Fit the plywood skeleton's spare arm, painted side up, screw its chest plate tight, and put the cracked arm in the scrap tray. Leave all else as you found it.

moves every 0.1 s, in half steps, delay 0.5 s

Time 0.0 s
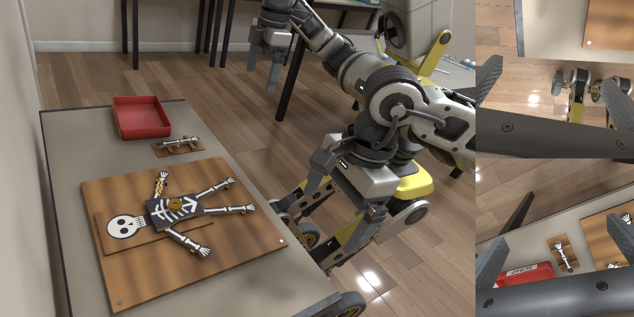C536 R528573431500600500534500406110e534530502 L554586335500600500466500594110e624543322

hold
B504500505
B514500519
B528501536
R498502496 L500502497 B540502551
B547503561
L501502498 B549503565
B547502562
B540502553
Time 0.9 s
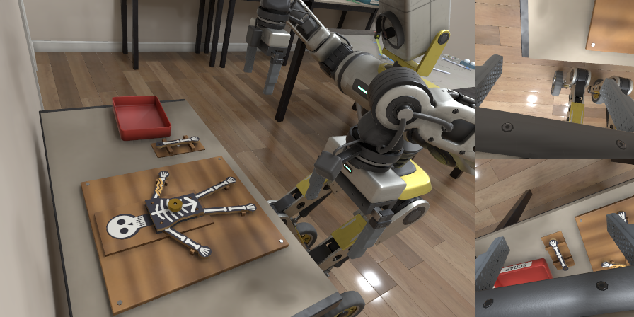C536 R524572424500600500539500408110e526530495 L555586330500600500461500592110e626543320

B530501540
L502498501 B517501523
hold
R500498503 L499498502
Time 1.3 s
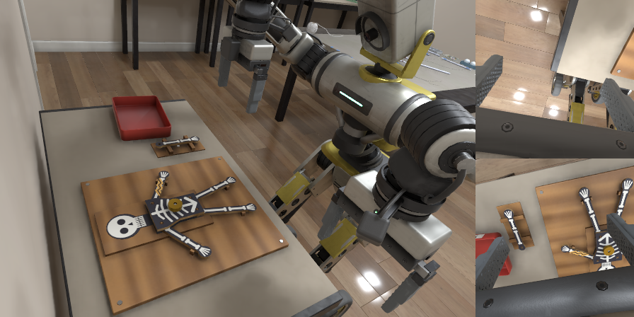C536 R511573395500600500556500417110e500530466 L560587309500600500444500583110e631543313

L499498502
hold
hold
hold
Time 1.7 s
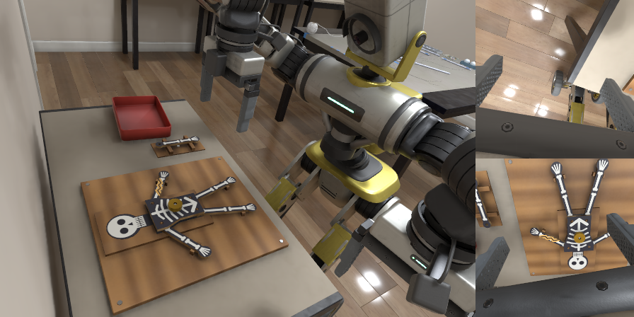C536 R507573383500600500562500422110e491530452 L563587300500600500438500578110e634543310

R481508513500516500460 L477506518500512500460
R464518526500530500460 L453510538500524500460
R454522534500536500460 L440512550500532500460
R455520532500538500475 L439514552500534500478
R455520532500538500500 L437514554500536500500e438484508
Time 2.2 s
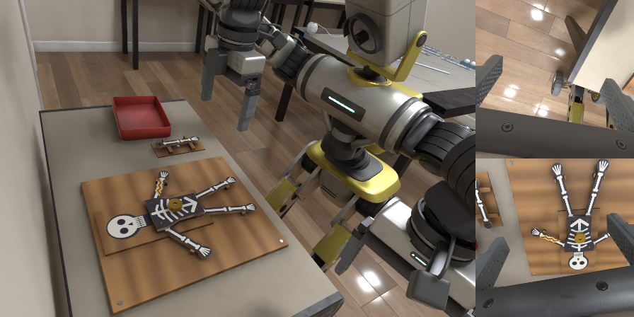C536 R508573383500600500562500422110e491530452 L563586301500600500438500578110e634543310

R454520531500538500500 L436514553500536500500e436484511
R452520532500538500500 L436514553500534500500e436492511
R455520532500538500500 L436516553502534501500e435496513
R455520532500538500500 L437514554502534501500
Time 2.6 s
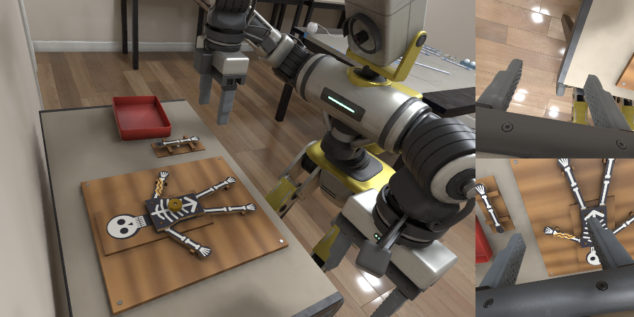C536 R500576389500600500544500410070e488533460 L553589309500600500453500589056e623541310

R455520532500538500500 L437514554499534502500
R455520532500538500500 L436514553499536502500
R455520532502538501500e500508527 L436514553500536500500
R455520532502536501500e501508526 L436514553500534500500
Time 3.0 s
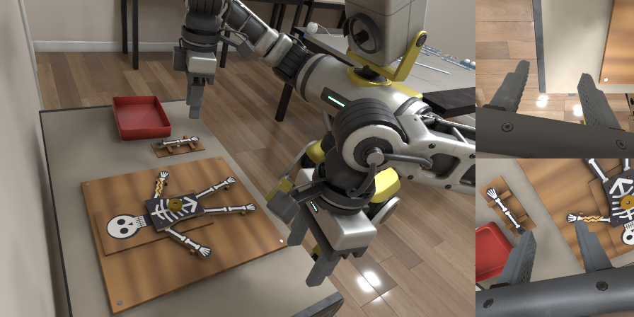C536 R490581395500600500516500401045e487536468 L539592320501600500479500598055e608539312

R455520532500536500500e500512524 L436514553502534501500e433506536
R454520531500538500500e498512523 L435514554502534501500e435508540
R454520531500538500500 L437514554500534500500e436512543
R455520532500538500500 L437514554499536502500e438516546
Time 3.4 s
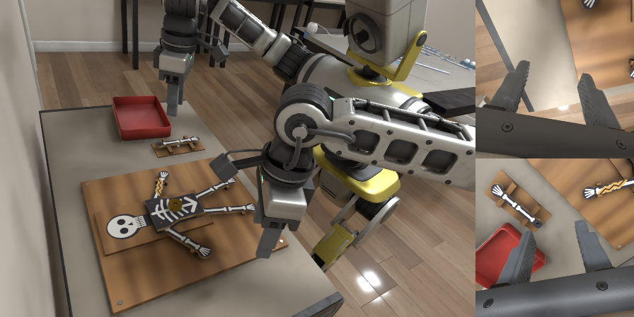C536 R480585402500600500487500401045e486539474 L524595332500600500505500600055e593540317

R457522533500538500500 L437514551499534502500e440520550
R455520532500536500500 L441512549500532500500e443520553
R460518528500532500500 L450512543500528500500
R476512517502520501500 L470506525500516503500
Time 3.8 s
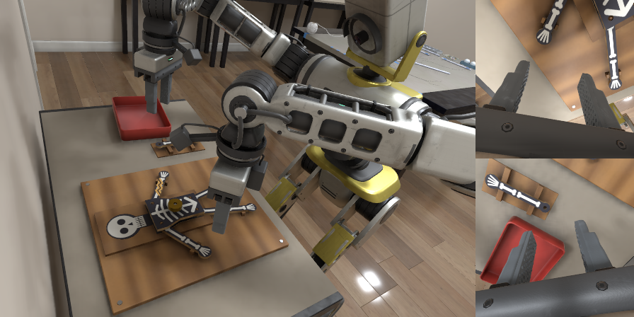C536 R470589409500600500460500409045e485541480 L510598343500600500531499595055e578542326

R491504506502508501500 L490502507
hold
L500500500500500500500
hold
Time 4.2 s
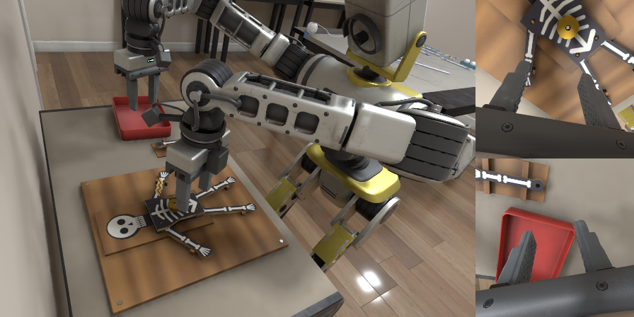C536 R460594416501600500436500423045e485544484 L497601354501600500554500584055e565546337

R501500498
hold
hold
R500500500500512500500 L494518505500514500487
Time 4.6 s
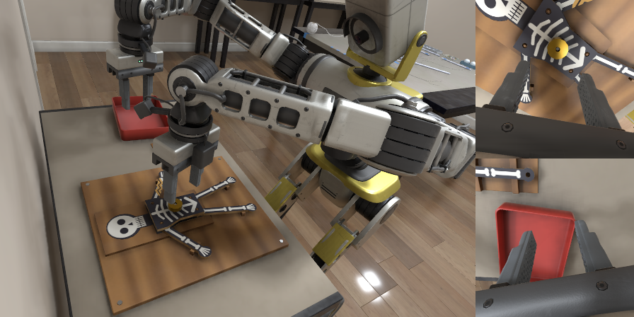C536 R458595417500600500431501428045e485544484 L494601356500600500558500582055e564547338

R500500500500526500500 L489536509500528500500
R500500500500532500500 L486546510500532500500
R500500500500532500500 L489542509500534500500
R500500500500532500500 L494538505500534500500
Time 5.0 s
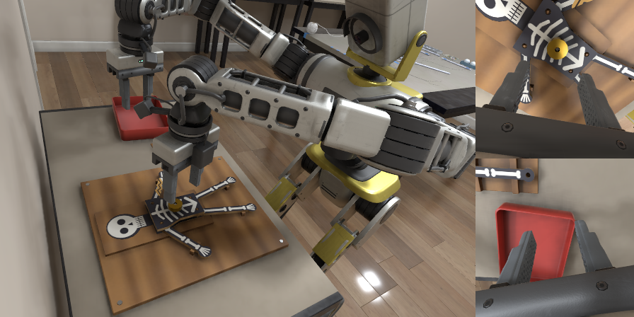C536 R458595417500600500431500428045e485544484 L494601356500600500558500582055e564547338

R500500500499532502500 L496532502500540500500
R500500500499532502500 L500518500499562502500e497510498
R500500500500532500500 L502506501499584502500e502500497
R500500500501532498500 L501498498500594500500
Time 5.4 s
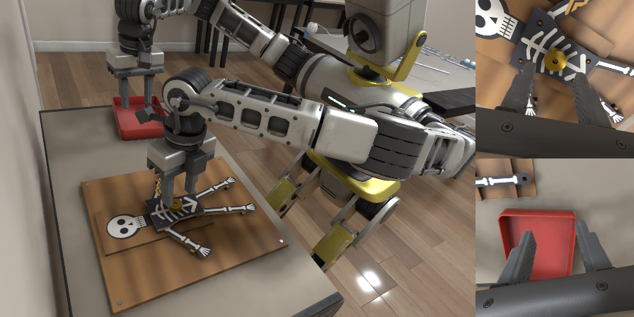C536 R458595417500600500419500442045e485544484 L492609358500600500573500569042e561552339

R500500500500532500500 L498498499500596500500
R500500500500532500500 L498500499500598500500e497506500
R500500500500532500500 L500500500500598500500
R500500500500532500500e504490501 L500500500500598500500
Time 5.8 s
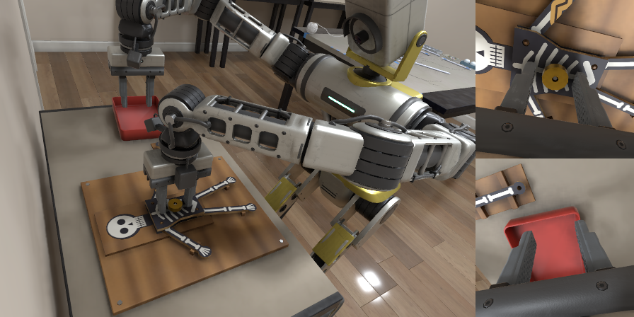C536 R458595417500600500407500463045e485544484 L491614358500600500594500535042e561555339

R500500500500528500500 L500502500500598500500
R500500500500518500500 L500500500500598500500
L500500500500592500500e500502500
L500500500500556500500
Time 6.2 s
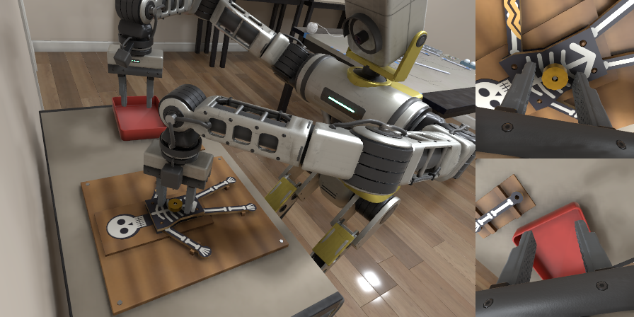C536 R458595417500600500401500487045e486543484 L491614358500600500593500463042e561557338

L500500500500520500500
hold
hold
hold
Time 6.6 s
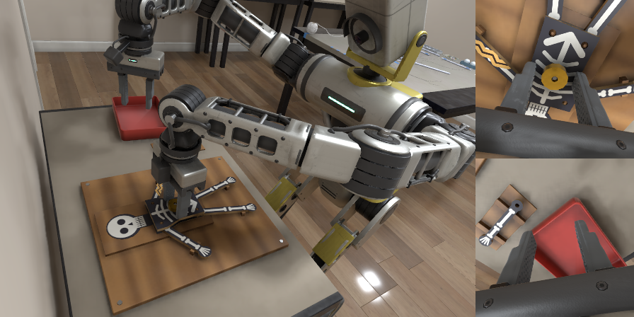C536 R458595417500600500400500504045e486542483 L491614358500600500545500411042e560558338

hold
L500500500500500500460
L500500500500500500460
L500500500500500500460
hold
L500500500500476500500
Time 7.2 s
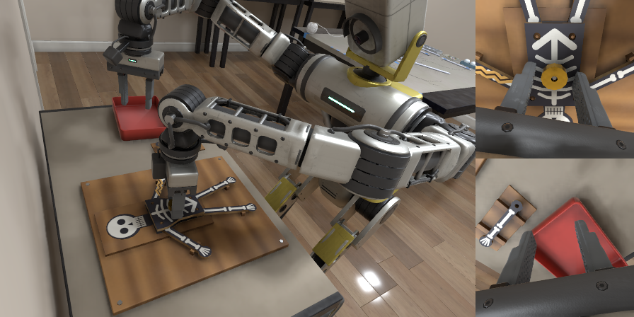C536 R458595417500600500400500504045e486542484 L491614358500600500529500404042e560558338

L500500500500432500500
L500500500500400500500e502490501
L500500500500392500500
L500500500500390500500
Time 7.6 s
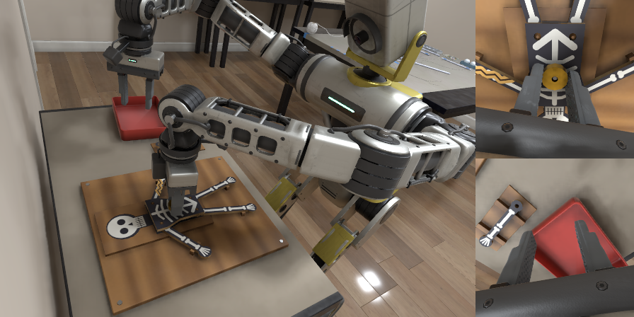C536 R458595417500600500400500504045e486542484 L491614358500600500529500404026e560558338

L500500500500390500500e500488503
L500500500500390500500
L500500500498390499500
L500500500498390499500
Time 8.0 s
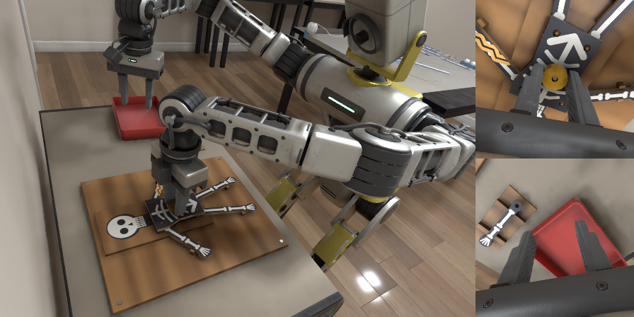C536 R458595417500600500400500504045e486542484 L491614358500600500580500441026e561557338

L500500500500390500500e500490503
L500498500500392500500
L500498500500392500500
L500500500500390500500e502488504
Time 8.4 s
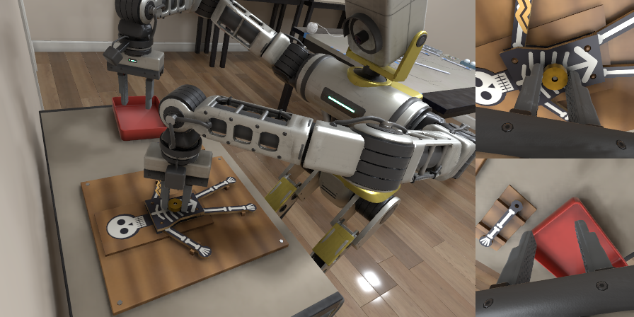C536 R458595417500600500400500504045e486542484 L491614358500600500598500519026e561555339

L500500500500390500500
L500498500500390500500
L500498500500390500500e501486506
L500498500500390500500
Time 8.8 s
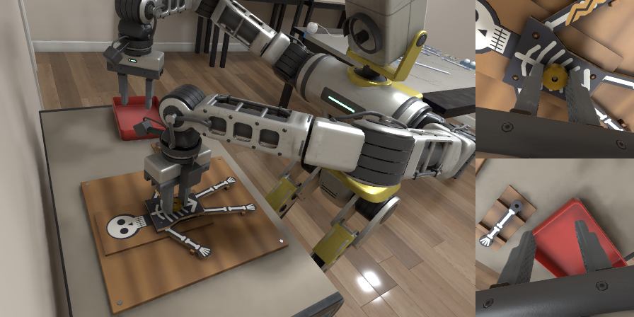C536 R458595417500600500400500504045e486542484 L491614358500600500553500585026e561554339

L500498500500390500500
L501500498500390500500e500486507
L500500500500390500500
L500498500500392500500
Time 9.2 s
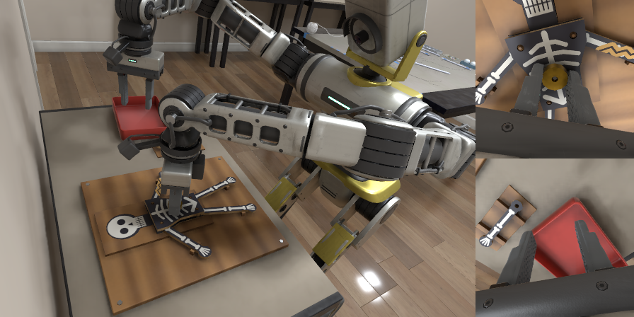C536 R458595417500600500400500504045e486542484 L491614358500600500474500597026e561551340

L500500500500392500500e500484510
L500500500500390500500
L500498500500390500500
L500498500500414500513
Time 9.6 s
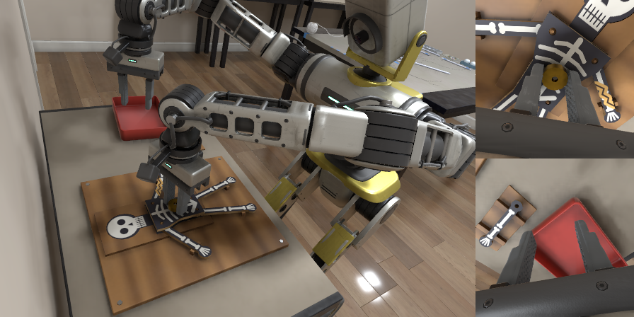C536 R458595417500600500400500504045e486542484 L491614358500600500411500546025e561549342

L500500500500458500500
L500500500
hold
hold
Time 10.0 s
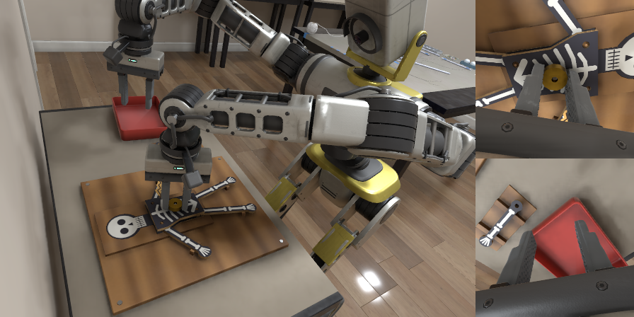C536 R458595417500600500400500504045e486542484 L491614358500600500406500467025e561546344

hold
L500500500500546500500e500500500
L500500500500590500500
L500500500500606500500
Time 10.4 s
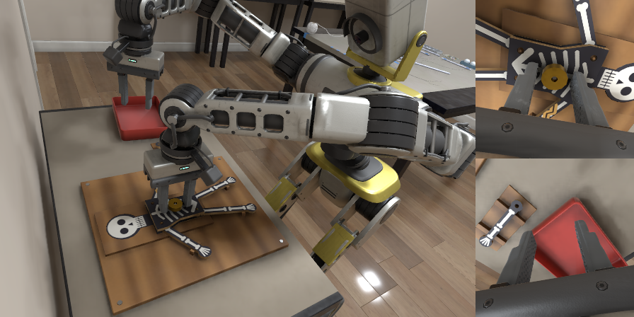C536 R458595417500600500400500504045e486542484 L491614358500600500413500450038e561545344

R500500500 L500500500500608500500e500512493
L501500498500608500500
L500500500500608500500
L500502500500608500500e499512494
L500500500500608500500
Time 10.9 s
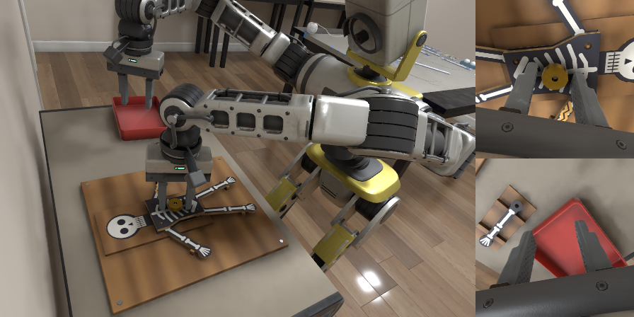C536 R458595417500600500400500504045e486542484 L491614358500600500400500501038e561547343

L500498500500608500500e501508496
L500500500500608500500
L500502500500608500500
L500502500500608500500e501510496
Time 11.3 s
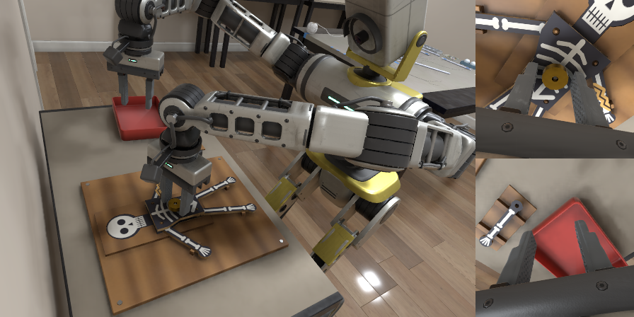C536 R458595417500600500400500504045e486542484 L491614358500600500432500573038e561550341

L500500500500608500500
L500498500500608500500e498506499
L500500500500608500500
L500500500500608500500
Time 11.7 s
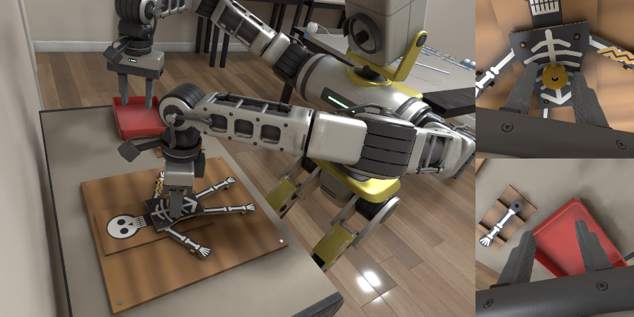C536 R458595417500600500400500504045e486542484 L491614358500600500506500600038e561553340

L500502500500608500500e498506499
L500500500500608500500
L500498500499610502500
L500500500500608500500e502506497
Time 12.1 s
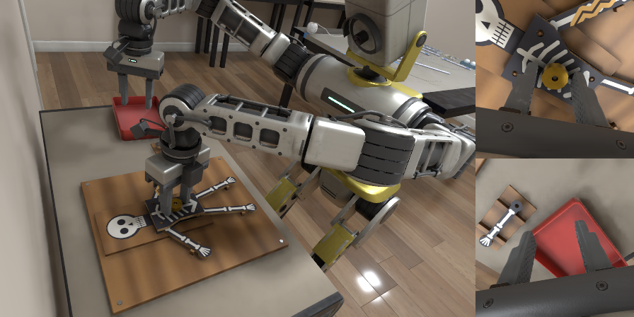C536 R458595417500600500400500504045e486542484 L491614358500600500577500564038e561554339

L500502500500608500500
L500500500500608500500
L500500500500608500500e502506497
L498500499500600500500
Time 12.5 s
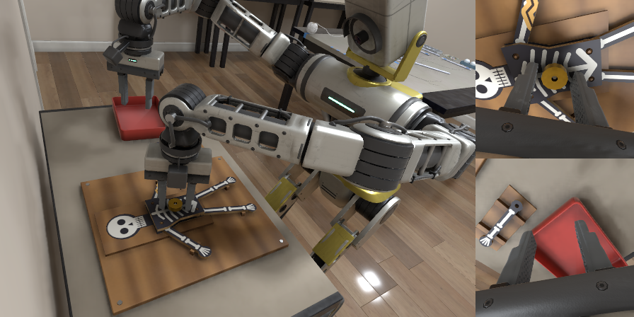C536 R458595417500600500400500504045e486542484 L491614358500600500599500488038e561556338

L500500500500564500500
hold
hold
L500500500500500500462
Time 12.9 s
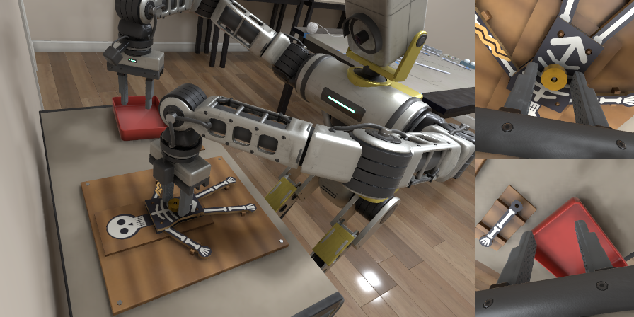C536 R458595417500600500400500504045e486542484 L491614358500600500559500420038e561558338

hold
hold
hold
hold
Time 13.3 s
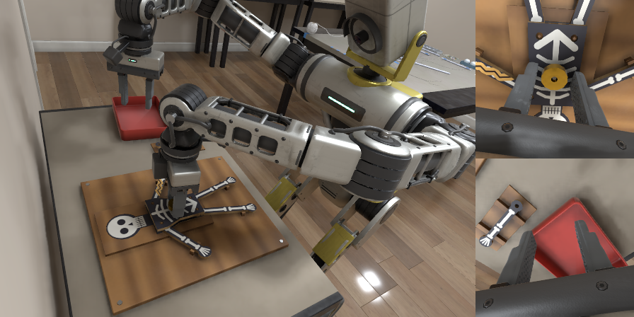C536 R458595417500600500400500504045e486542484 L491614358500600500535500406038e561558338

hold
L500500500500454500500e500490503
L500500500500408500500
L500500500500394500500
L500500500500394500500
L500500500500392500500e500490503
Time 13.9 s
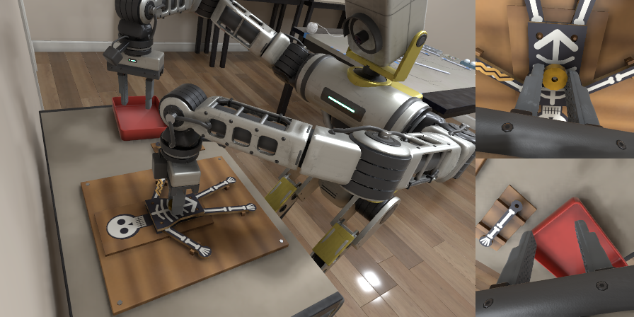C536 R458595417500600500400500504045e486542484 L491614358500600500534500406025e561558338

L500500500500390500500
L500500500500392500500
L500500500500392500500e500490503
L500500500500392500500
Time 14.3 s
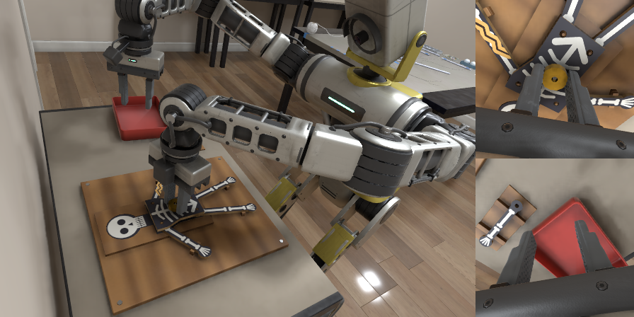C536 R458595417500600500400500504045e486542484 L491614358500600500588500453025e561557338

L500500500500392500500
L500500500500392500500e501488506
L500500500500392500500
L500500500500392500500
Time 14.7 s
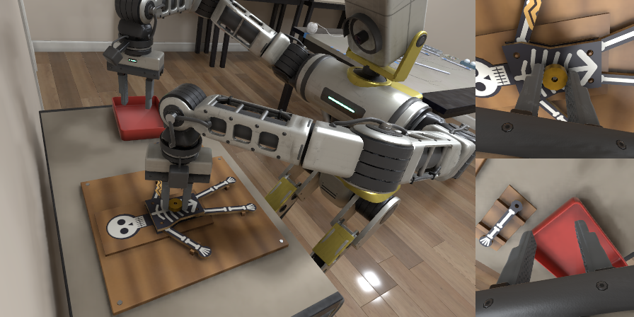C536 R458595417500600500400500504045e486542483 L491614358500600500595500532025e561555339

L500500500500392500500e499488504
L500500500500392500500
L500500500500392500500
L500500500500392500500e500486507
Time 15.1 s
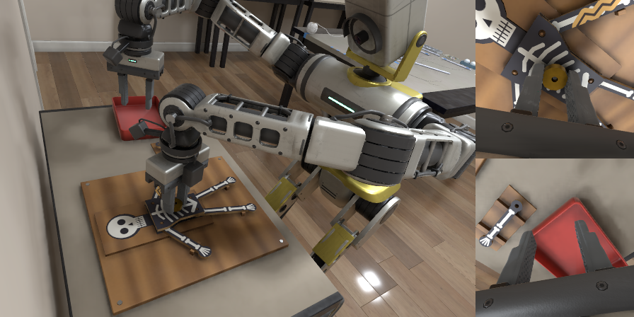C536 R458595417500600500400500504045e486542484 L491614358500600500542500591025e561553340

L500500500500392500500
L500500500500392500500
L500500500500392500500e501486508
L500500500500392500500
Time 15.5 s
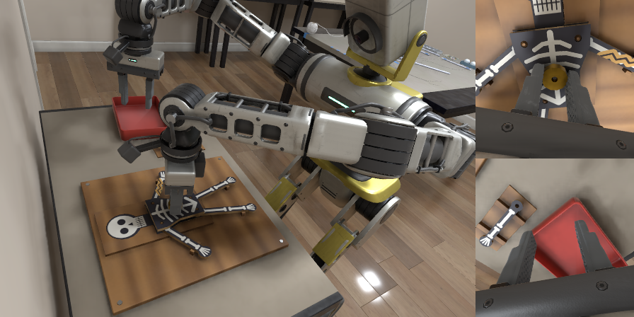C536 R458595417500600500400500504045e486542484 L491614358500600500463500593025e561551340

L500500500500392500500
L500500500500392500500e500486510
L500500500500398500513
L500500500500436500500
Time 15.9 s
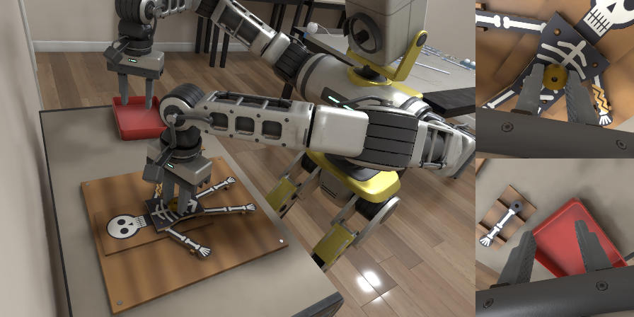C536 R458595417500600500400500504045e486542484 L491614358500600500407500537025e561548342

L500500500500478500500
hold
hold
hold
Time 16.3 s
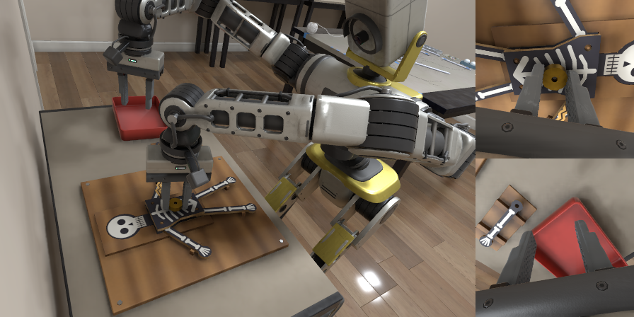C536 R458595417500600500400500504045e486542484 L491614358500600500409500459026e561545344

L500500500500546500500
L500500500500590500500e499508494
L500500497500606500500
L500498500500608500500
L500500500500608500500e500512493
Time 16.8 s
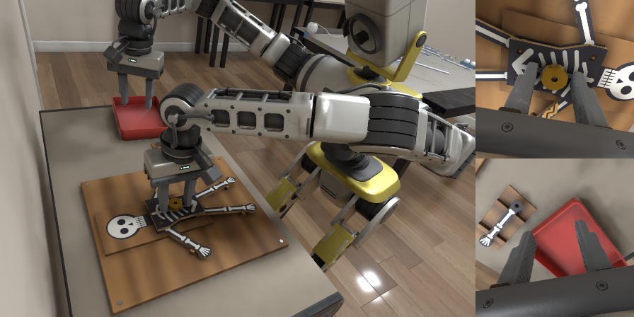C536 R458595417500600500400500504045e486542484 L491614358500600500413500451038e561545344

L500500500500608500500
L500500500500608500500
L500502500500608500500e499510494
L500500500500608500500
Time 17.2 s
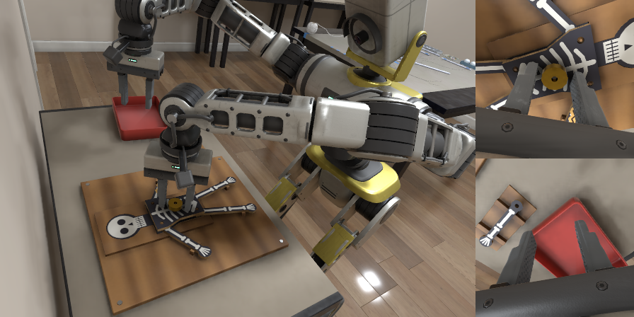C536 R458595417500600500400500504045e486542484 L491614358500600500402500522038e561548342

L500500500500608500500
L501502498500608500500e500506497
L500500500500608500500
L499498502500608500500
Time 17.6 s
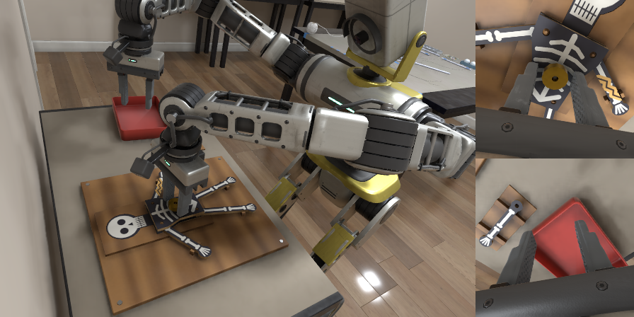C536 R458595417500600500400500504045e486542484 L491614358500600500449500586038e561550341

L500500500500608500500
L501502498499608502500e502506494
L500500500499608502500
L500498500500608500500
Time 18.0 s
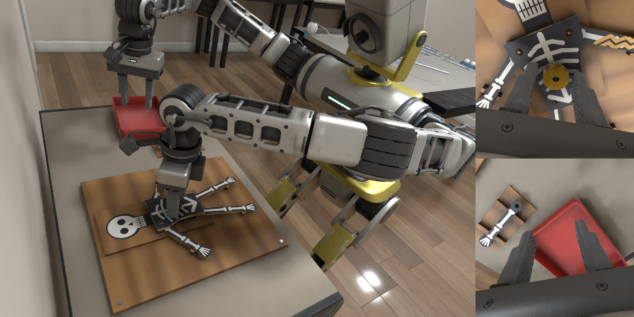C536 R458595417500600500400500504045e486542484 L491614358500600500527500596038e561552340

L500500500500608500500e500508497
L500500500500608500500
L500500500500608500500
L498502499500608500500e500504500
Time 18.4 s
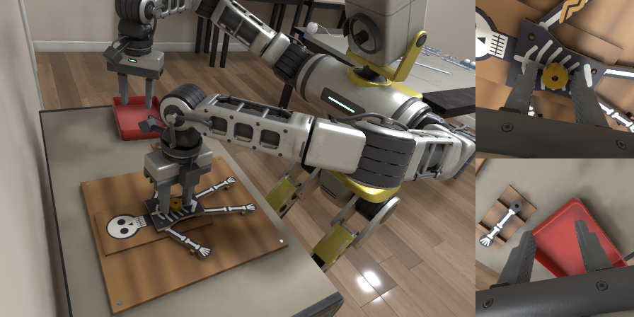C536 R458595417500600500400500504045e486542484 L491614358500600500589501546038e561555339

L500500500500608500500
L500498500500608500500
L500502500500602500500
L500500500500564500500e500500500
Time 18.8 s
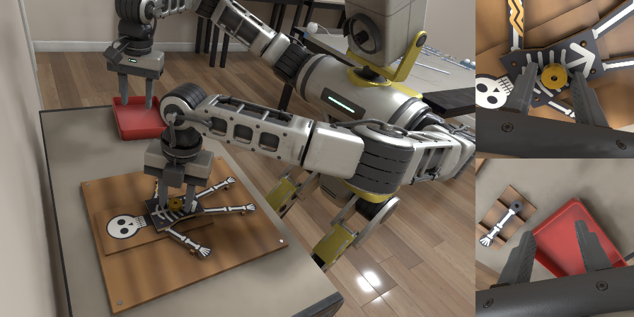C536 R458595417500600500400500504045e486542484 L491614358500600500595500468038e561557338

hold
hold
L500502500500500500462
hold
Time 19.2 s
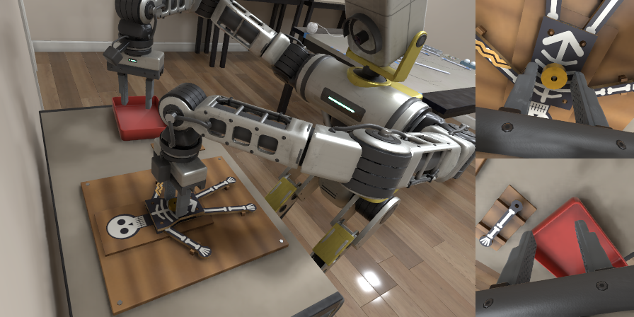C536 R458595417500600500400500504045e486542484 L491614358500600500543500410038e560559338

L500500500
hold
hold
hold
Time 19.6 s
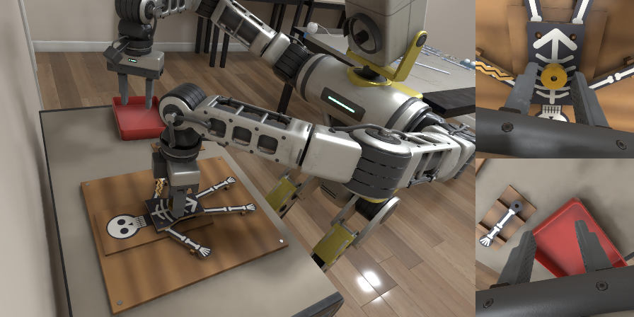C536 R458595417500600500400500504045e486542484 L491614358500600500534500406025e560558338

L500500500500454500500
L500500500500410500500
L500500500500394500500e502490501
L500500500500392500500
L500500500500392500500
L500500500500392500500e500490503
